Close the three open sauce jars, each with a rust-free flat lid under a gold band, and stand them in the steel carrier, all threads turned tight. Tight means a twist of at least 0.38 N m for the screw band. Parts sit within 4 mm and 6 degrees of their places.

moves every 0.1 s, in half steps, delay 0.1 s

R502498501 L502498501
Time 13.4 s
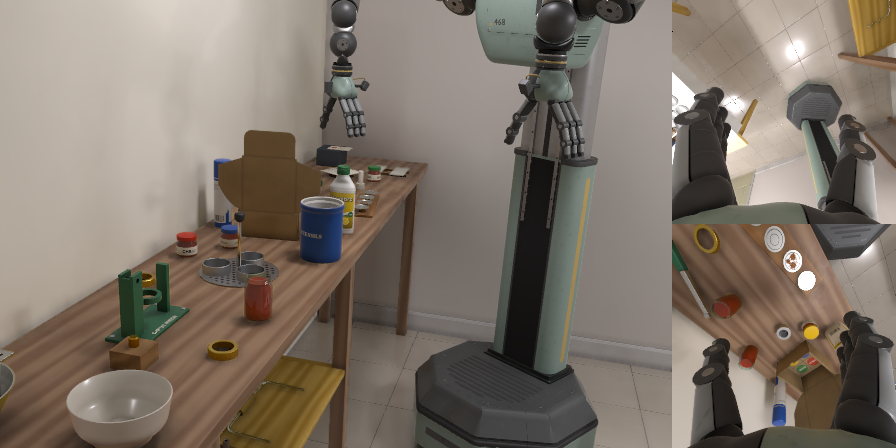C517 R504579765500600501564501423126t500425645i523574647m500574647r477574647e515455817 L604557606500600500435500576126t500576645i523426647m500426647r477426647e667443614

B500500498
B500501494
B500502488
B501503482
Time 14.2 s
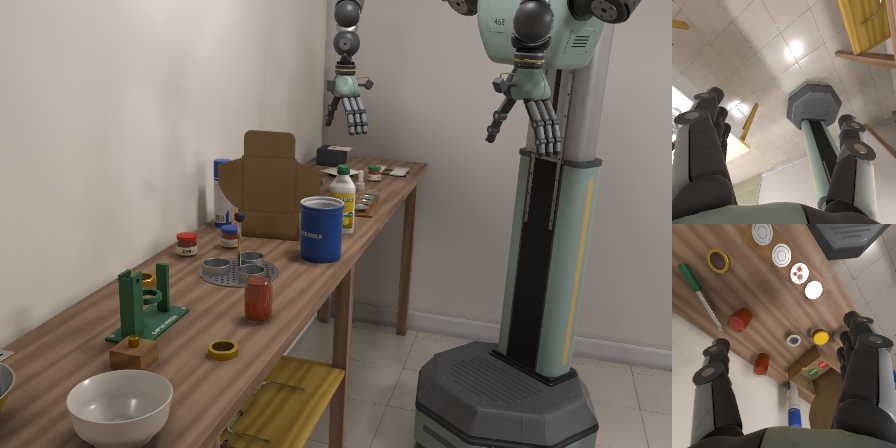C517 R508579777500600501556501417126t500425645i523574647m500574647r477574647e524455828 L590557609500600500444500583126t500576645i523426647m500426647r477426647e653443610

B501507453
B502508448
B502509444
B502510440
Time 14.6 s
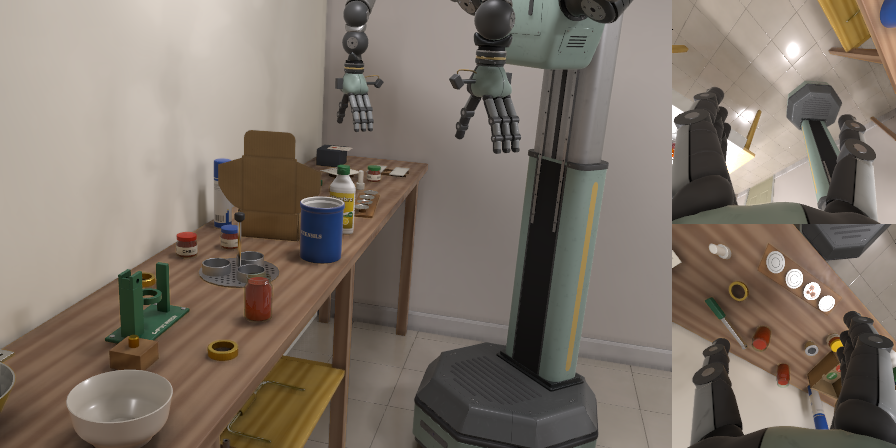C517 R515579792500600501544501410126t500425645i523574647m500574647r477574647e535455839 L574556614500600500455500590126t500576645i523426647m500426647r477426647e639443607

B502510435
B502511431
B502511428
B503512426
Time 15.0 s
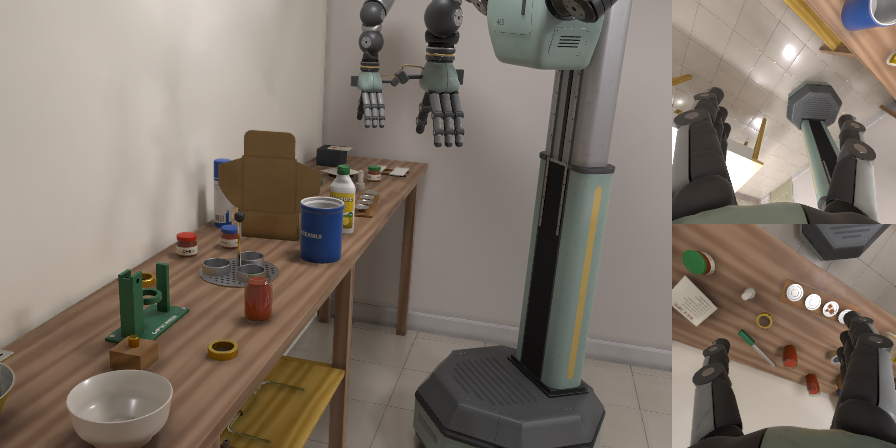C517 R528579812500600501525501403126t500425645i523574647m500574647r477574647e557455854 L550557626500600500474500597126t500576645i523426647m500426647r477426647e613443606

B503512423
B503513421
B503513418
B503513416
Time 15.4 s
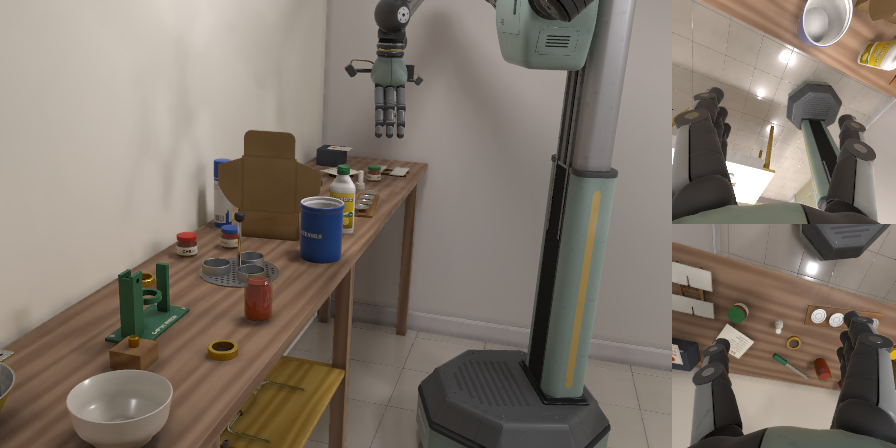C517 R549579832500600500501500400126t500425645i523574647m500574647r477574647e586455865 L526557646500600500498500600126t500576645i523426647m500426647r477426647e583443611

B503513417
B503513416
B503513417
B503513415
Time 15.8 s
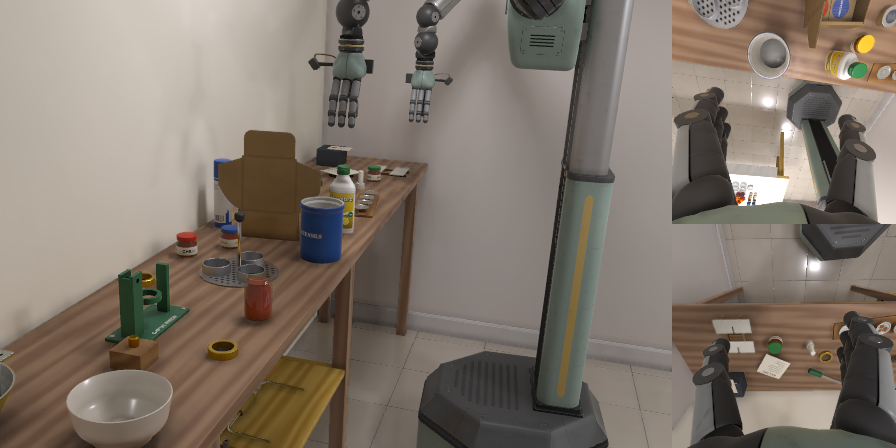C517 R576579847500600500476500403126t500425645i523574647m500574647r477574647e620455870 L506556674500600500524500597126t500576645i523426647m500426647r477426647e553443625

B503514417
B503513420
B503513420
B502512422
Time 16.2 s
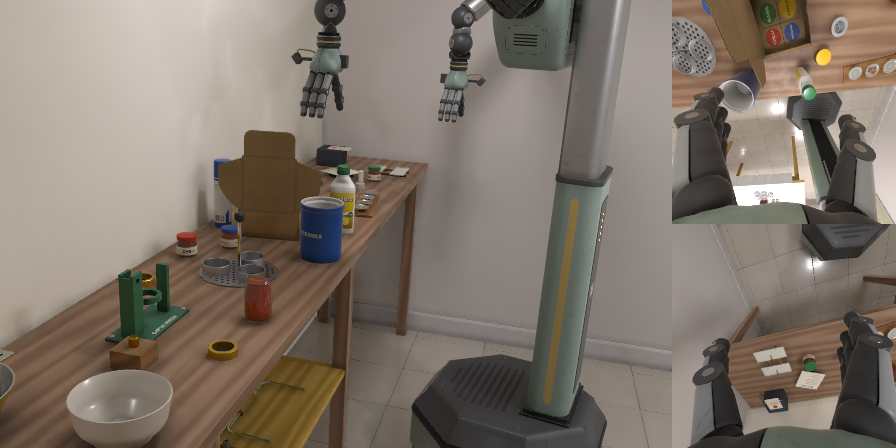C517 R606579855501600500452501412126t500425645i523574647m500574647r477574647e654455866 L494557705500600500548500588126t500576645i523426647m500426647r477426647e527443646

B502512425
B502511428
B503511431
B502510435
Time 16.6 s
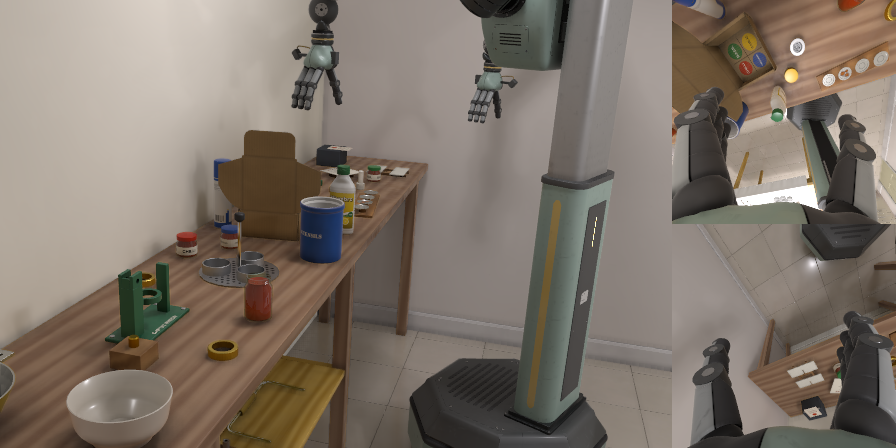C517 R633579855501600500433500426126t500425645i523574647m500574647r477574647e684455855 L491556734500600500566500575126t500576645i523426647m500426647r477426647e509443670

L500500497 B502510439
B502509443
B502508449
B501507454
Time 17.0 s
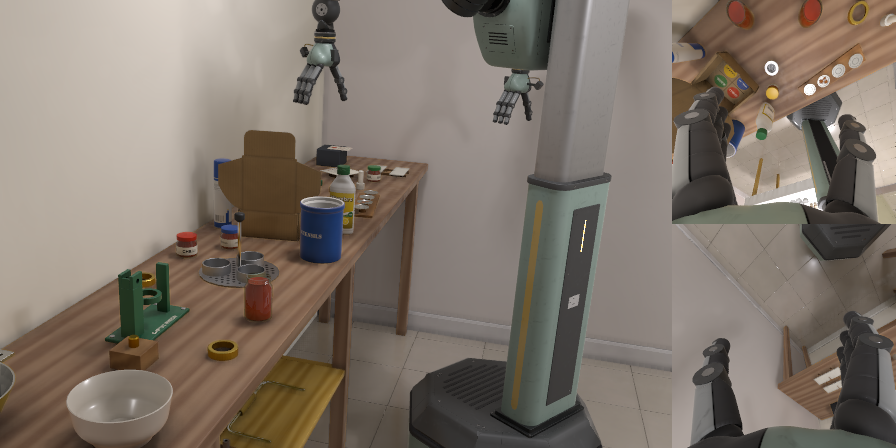C517 R655579851501600500421501439126t500425645i523574647m500574647r477574647e705455841 L492557758500600500579500561126t500576645i523426647m500426647r477426647e498443693

B501507459
B501506464
B501505469
B501504475
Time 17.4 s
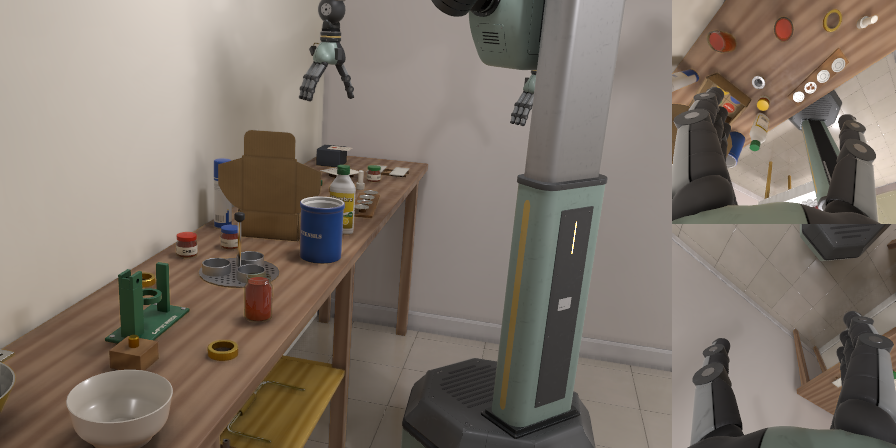C517 R669579846501600500414501449126t500425645i523574647m500574647r477574647e718455829 L496557774500600500586500551126t500576645i523426647m500426647r477426647e494443709

B501503481
B500502487
B500501493
hold
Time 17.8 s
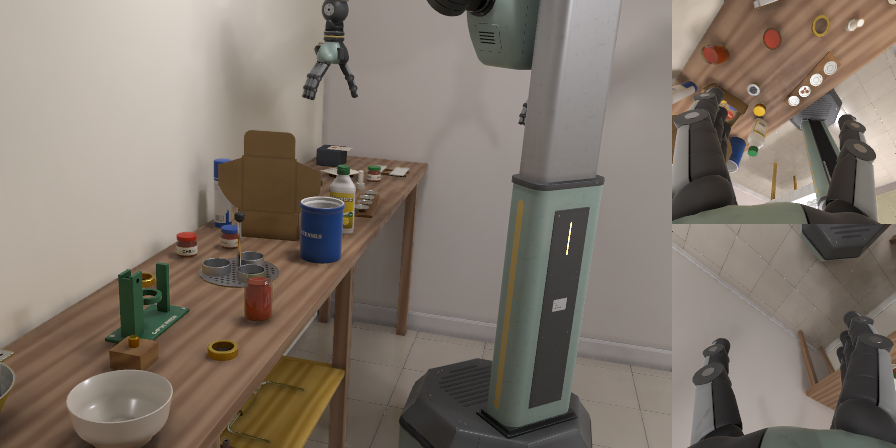C517 R674579844501600500411501454126t500425645i523574647m500574647r477574647e724455822 L498557780500600500588500547126t500576645i523426647m500426647r477426647e492443718

hold
hold
hold
R496492499499508504500t500503500i500497500m500497500r500497500 L504498498504494495500t500496500i500504500m500504500r500504500
R488484498497516513500t500507500i500493500m500493500r500493500 L507496498510484490500t500493500i500507500m500507500r500507500
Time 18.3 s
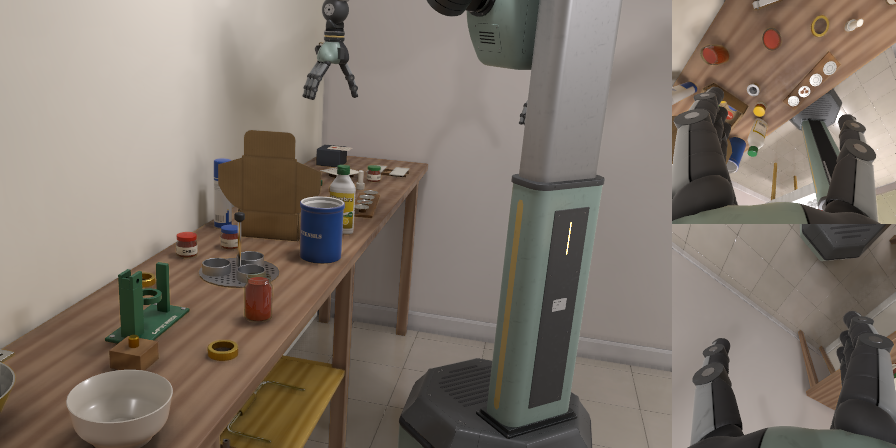C517 R674579844500600500411500454126t500425645i523574647m500574647r477574647e724455822 L498557780500600500588500547126t500576645i523426647m500426647r477426647e492443717

R480474496495530522500t500509500i500491500m500491500r500491500 L513492497518472481500t500490500i500509500m500509500r500509500
R474464497490542528500t500510500i500490500m500490500r500490500 L517492495523464472500t500490500i500510500m500510500r500510500
R471460497486546530500t500509499i500490499m500490499r500490499 L518492494521462468500t500491500i500510500m500510500r500510500
R472462500485544531500t500508499i500489499m500489499r500489499 L518492497519462467500t500492500i500511500m500511500r500511500
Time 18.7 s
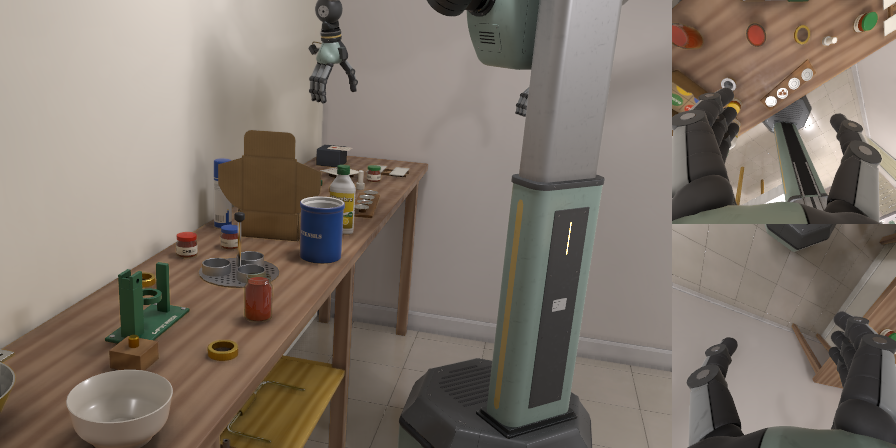C517 R669573844482598496404482479109t500435646i523562647m500562647r477562647e734460815 L501555781515598516574478564109t500564645i523438647m500438647r477438647e488449704

R472466500483542530500t500506500i500489500m500489500r500489500e551564454 L517492501518462466500t500494500i500511500m500511500r500511500
R470468499479540529500t500506500i500495500m500495500r500495500e528522469 L517494501515464463500t500494500i500511500m500511500r500511500
R470464499477540528500t500507500i500495500m500495500r500495500e508476481 L516494500514466460500t500493500i500511500m500511500r500511500
R470460499472542528500t500508500i500496500m500496500r500496500e507466482 L517494498514464455500t500492499i500511500m500511500r500511500
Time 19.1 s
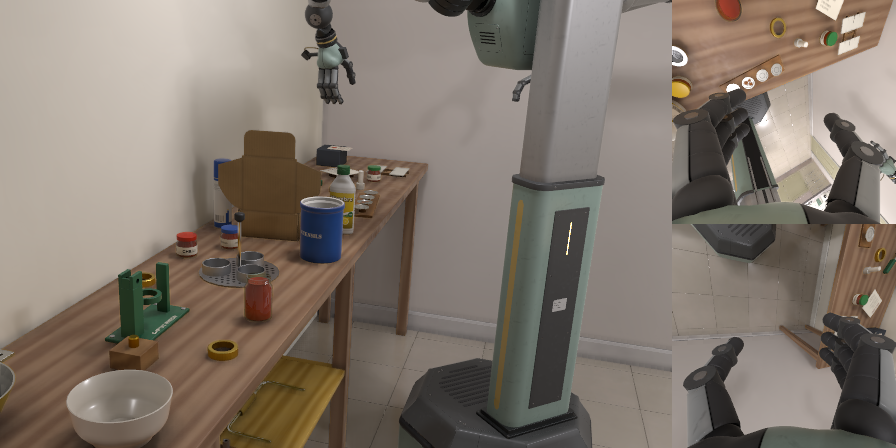C517 R661566844458591492410460514091t500443645i523551647m500551647r477551647e744471805 L506554781534588534544453577088t500557646i523451647m500451647r477451647e485462687

R464456497465546533500t500501500i500497500m500497500r500497500 L521492496513460446500t500491499i500504500m500504500r500504500
R461454497460548537500t500512500i500491500m500491500r500491500 L524492496511460442500t500491500i500505500m500505500r500505500
R462454500454546537500t500501500i500499500m500499500r500499500 L527492499509464438500t500490500
R462456500450540536500t500503499 L526492500506470435500t500501500i500501500m500501500r500501500
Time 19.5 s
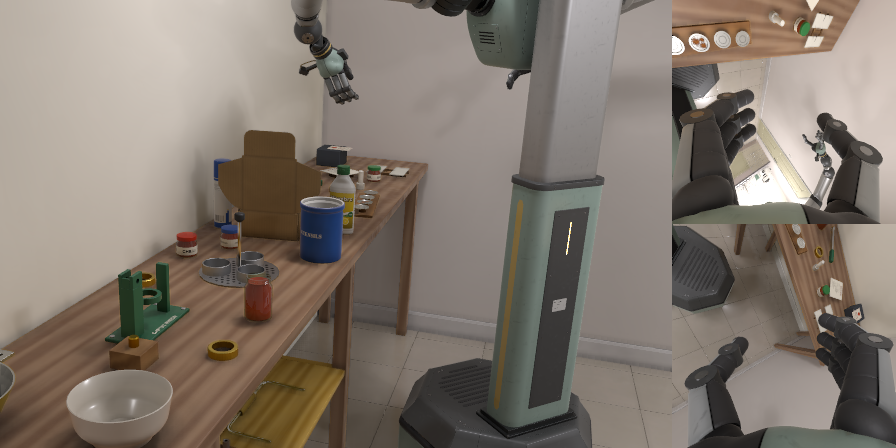C517 R652556844434574489434449555077t500450645i523545647m500545646r477545646e746465801 L510552782553566554497438578071t500548645i523459647m500459647r477459647e487480671

R460456501447538537500 L524494502505472434500t500492499i500506499m500506499r500506499
R460456501444534534500 L520494504501476439500t500499500i500501500m500501500r500501500
R460456498442530533500 L513496503496482448500t500496500
R455460495443524531500 L496498505487488469500t500494500i500502500m500502500r500502500
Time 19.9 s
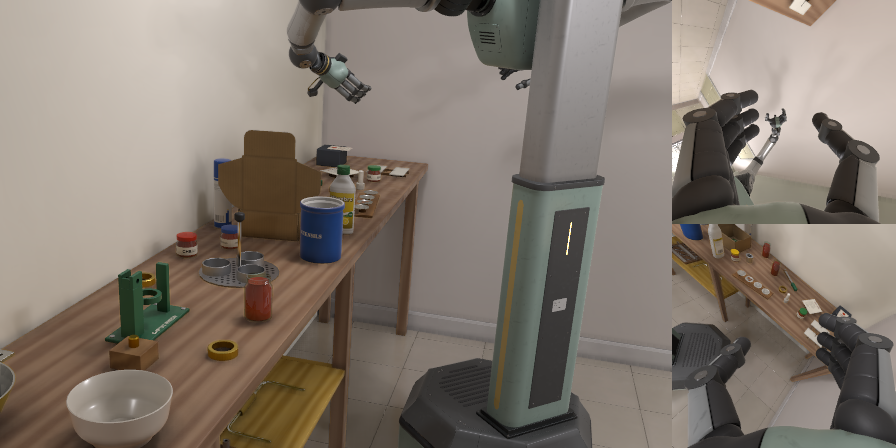C517 R643546844414548485466466588079t500451645i523547647m500547647r477547647e748470799 L515550783565536567454449573063t500543645i523462647m500462647r477462647e490489665

R451464491445518530500 L478500508477492494500t500497500i500499500m500499500r500499500
R440474482455514523500 L463500514469494516500
R424486469469508516500 L452504515463498532500
R410496458484504510500 L446504515460500540500e480418569
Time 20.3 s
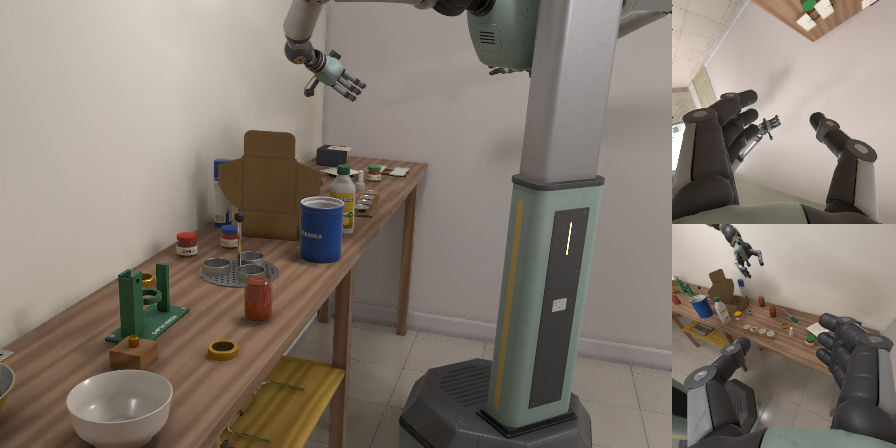C517 R630539841404524483482496598079t500451645i523547647m500547647r477547647e748479801 L509551785561548563449463578061t500540645i523462647m500462647r477462647e488483669

R403504452 L442506517457500543500e485406588
R401508447 L445508517457500543500e493398603
R401510445 L446506518457500543500e503400616
R402510446 L449506518457500540500
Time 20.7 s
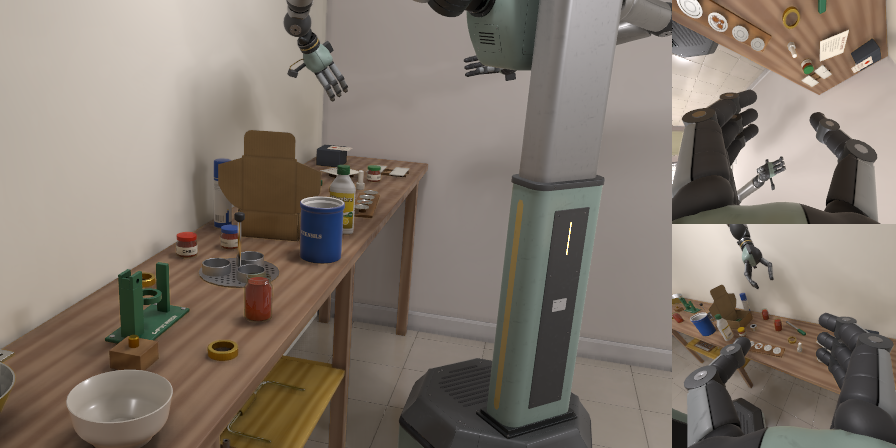C517 R608540831404520483483500598079t500451645i523547647m500547647r477547647e743496806 L496553789541581542459475588061t500540645i523461647m500461647r477461647e485464687

R399512446 L448506517457500540500
R404510447 L448512517460500540500
R414508453 L453522516462500536500
R432506463 L463536514470500530500
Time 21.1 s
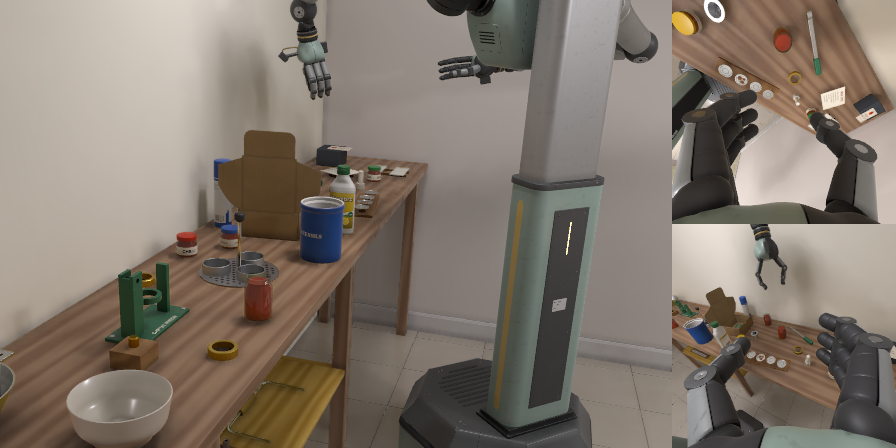C517 R586542820404520483482500598079t500451645i523547647m500547647r477547647e731516812 L484556793514598513463492593061t500540645i523461647m500461647r477461647e490447715

R456502475 L475548508481502520500
R477500484 L487550500490502512500
L497542497
L500524497
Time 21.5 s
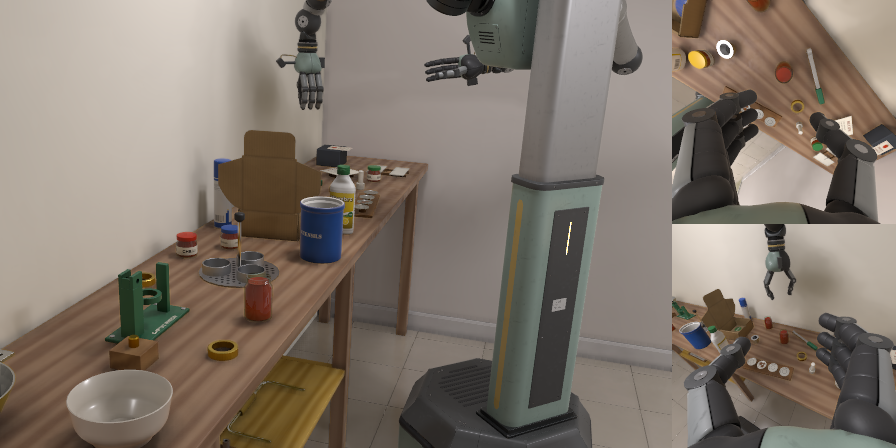C517 R577543815404521483482500598079t500451645i523547647m500547647r477547647e722525814 L479568795500600500465500594061t500540645i523461647m500461647r477461647e495449735

L501508498500500500500
hold
hold
hold
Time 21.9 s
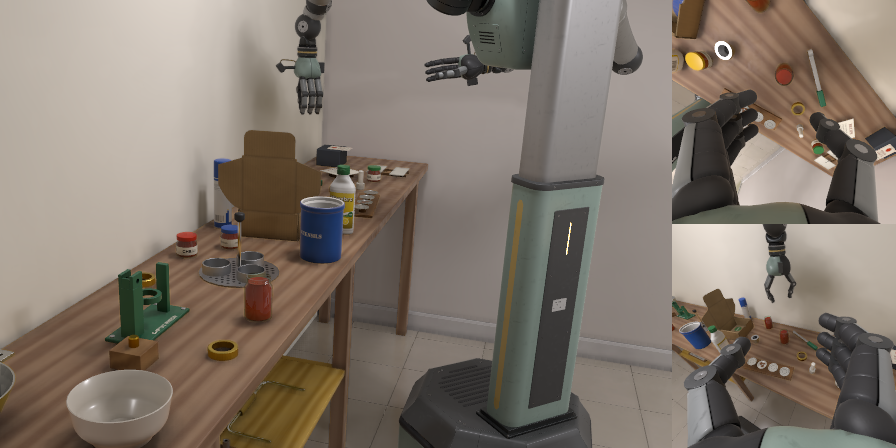C517 R577543815404521483482500598079t500451645i523547647m500547647r477547647e722525814 L479569794500600500465500594061t500540645i523461647m500461647r477461647e495449736

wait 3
R503498497 L503498497
L503496497
R503498497 L503496497
hold
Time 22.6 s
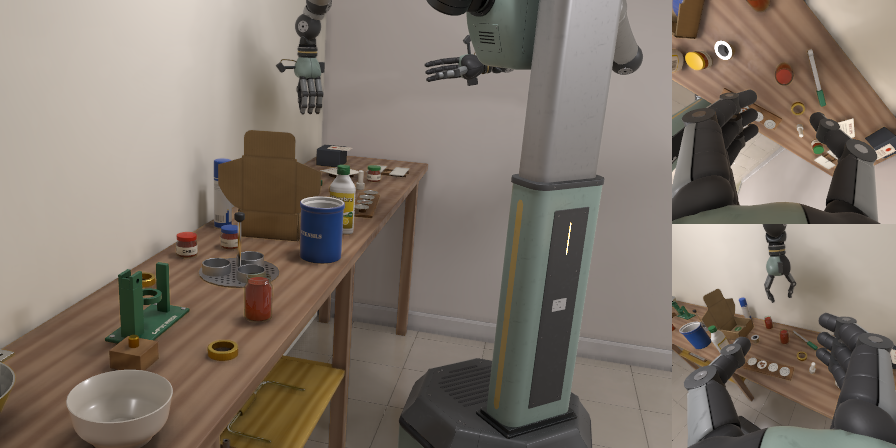C517 R577543815404521483482500598079t500451645i523547647m500547647r477547647e722525814 L479569794500600500465500594061t500540645i523461647m500461647r477461647e495449735

hold
L503498497
L508498491505500497500
L515496481510498490500
L525492466521498481500
